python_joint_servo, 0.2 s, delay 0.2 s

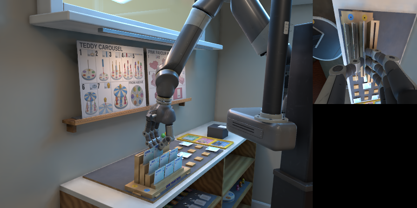R joints -51 26 9 127 -33 25 40, 315 371 160, 15 5 -99, 79 59 15, 0, tips 0 -12 175, 30 7 178, 0 9 177, -30 9 178. Torso joints 802. Base. Camera -671 697 478, 94 -30 -14, -30 -95 3
arm.servo_j([-0.892, 0.461, 0.152, 2.222, -0.576, 0.442, 0.697])
arm.gripper.move(0.000)
arm.move_thumb(0.000, -0.012, 0.175)
arm.move_index(0.030, 0.007, 0.178)
arm.move_middle(0.000, 0.009, 0.177)
arm.move_ring(-0.030, 0.009, 0.178)
torso.move(0.802)
base.move(0.000, 0.000, 0.000)

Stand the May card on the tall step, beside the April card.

arm.servo_j([-0.810, 0.463, 0.199, 2.238, -0.525, 0.391, 0.641])
arm.move_thumb(0.000, -0.006, 0.172)
arm.move_index(0.030, 0.003, 0.177)
arm.move_middle(0.000, 0.008, 0.177)
arm.move_ring(-0.030, 0.006, 0.177)
